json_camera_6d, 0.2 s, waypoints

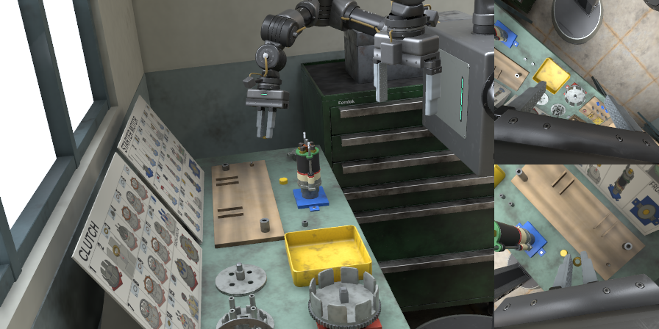R 49 -86 1617, -8 100 6, -88 -10 46, 17. L 286 -115 1052, 10 92 39, 52 28 -80, 110. Base. Camera 1490, -10 -92 -39
{"right": {"position": [0.049, -0.086, 1.617], "rotation": [-0.460, 0.014, -0.888, -0.884, -0.099, 0.456], "gripper": 0.017}, "left": {"position": [0.286, -0.115, 1.052], "rotation": [0.845, -0.286, 0.451, 0.524, 0.281, -0.804], "gripper": 0.110}, "base": [0.000, 0.000, 0.000]}

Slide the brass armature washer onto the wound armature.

{"right": {"position": [0.074, -0.098, 1.563], "rotation": [-0.695, -0.026, -0.718, -0.699, -0.207, 0.684], "gripper": 0.000}, "left": {"position": [0.286, -0.114, 1.051], "rotation": [0.845, -0.285, 0.451, 0.524, 0.282, -0.804], "gripper": 0.110}, "base": [0.000, 0.000, 0.000]}
